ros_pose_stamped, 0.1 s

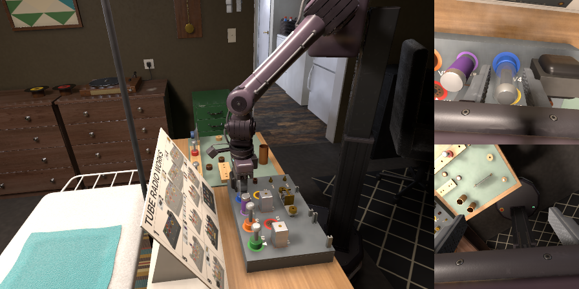R 436 88 574, 0 0 -100, 0 -100 0, 110. L 246 604 85, 0 0 -100, 47 -88 0, 42. Base. Camera 41 1250 595, 35 -81 -46, -93 -38 -5
right_pose: {position: {x: 0.4365, y: 0.0884, z: 0.5738}, orientation: {x: 1.000, y: 0.001, z: -0.001, w: 0.001}}
right_gripper: {position: 0.1100}
left_pose: {position: {x: 0.2455, y: 0.6039, z: 0.0848}, orientation: {x: -0.970, y: -0.244, z: 0.001, w: 0.000}}
left_gripper: {position: 0.0422}
base: {forward: 0.0000, left: 0.0000, turn_left: 0.000}

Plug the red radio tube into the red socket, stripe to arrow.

right_pose: {position: {x: 0.4358, y: 0.0879, z: 0.5740}, orientation: {x: 1.000, y: 0.001, z: 0.000, w: 0.001}}
left_pose: {position: {x: 0.2450, y: 0.6032, z: 0.1308}, orientation: {x: -0.970, y: -0.243, z: 0.001, w: 0.000}}
base: {forward: -0.0001, left: -0.0001, turn_left: 0.000}
